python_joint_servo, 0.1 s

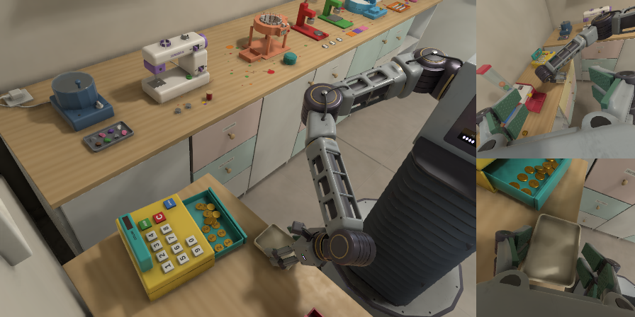R joints 78 28 -92 79 -124 110 138, 632 -245 42, 1 -62 -78, -100 -2 1, 89. L joints 42 47 -14 136 -93 74 2, 457 82 383, 39 -79 -47, -90 -44 -1, 112. Torso joints 189. Camera 1072 -66 818, -53 -45 -72, -71 70 8
right.servo_j([1.364, 0.486, -1.608, 1.380, -2.160, 1.927, 2.414])
right.gripper.move(0.089)
left.servo_j([0.737, 0.818, -0.249, 2.370, -1.623, 1.295, 0.042])
left.gripper.move(0.112)
torso.move(0.189)

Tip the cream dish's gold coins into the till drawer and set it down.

right.servo_j([1.359, 0.483, -1.627, 1.363, -2.159, 1.894, 2.417])
right.gripper.move(0.080)
